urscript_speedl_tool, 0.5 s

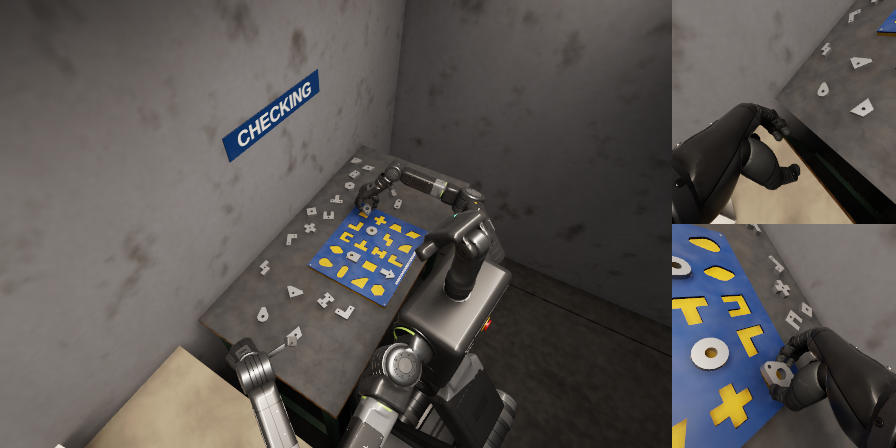R 104 1139 1063, 1 100 0, -100 1 -1, 30, tips 16 23 124, 24 68 125, 6 69 125, -10 41 57, -21 41 52. L -250 983 349, 0 100 0, 63 0 -78, 44, tips 15 -17 124, 24 -76 125, 7 -76 125, -10 -40 66, -21 -39 59. Base. Camera 2050, -2 76 65, 100 3 0

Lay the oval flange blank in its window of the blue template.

speedl(in_tool([0.202, 0.173, -0.014, 0.00, 0.00, -1.13]), a=5) # right
rq_move(214) # right
set_thumb([-0.002, 0.000, 0.002]) # right
set_index([0.001, 0.001, 0.000]) # right
set_middle([0.000, 0.000, 0.002]) # right
set_ring([0.000, 0.004, -0.002]) # right
set_little([-0.001, 0.002, -0.002]) # right
speedl(in_tool([-0.001, -0.001, 0.001, 0.00, 0.00, 0.00]), a=5) # left
rq_move(140) # left
set_thumb([0.000, 0.000, 0.000]) # left
set_index([0.000, 0.000, 0.000]) # left
set_middle([0.000, 0.000, 0.000]) # left
set_ring([0.000, 0.000, 0.000]) # left
set_little([0.000, 0.000, 0.000]) # left
set_base([0.000, 0.000, 0.000])
